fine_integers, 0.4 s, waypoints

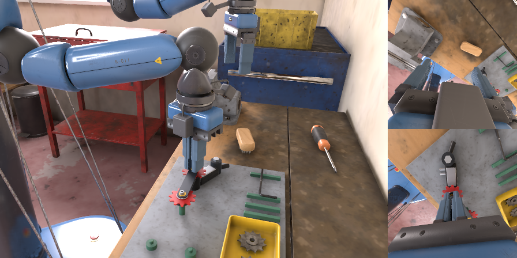R 478 -217 866, 0 -1 -100, 82 -57 0, 7. L 575 47 1002, 0 0 -100, 29 -96 0, 94. Base. Camera 491 -740 1202, -3 89 -45, 100 4 2
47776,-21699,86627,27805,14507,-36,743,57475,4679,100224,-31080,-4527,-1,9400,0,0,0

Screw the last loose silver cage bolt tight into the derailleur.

47779,-21687,86684,31145,3556,8,2229,57469,4631,100240,-31080,-4527,1,9400,33,-7,-1
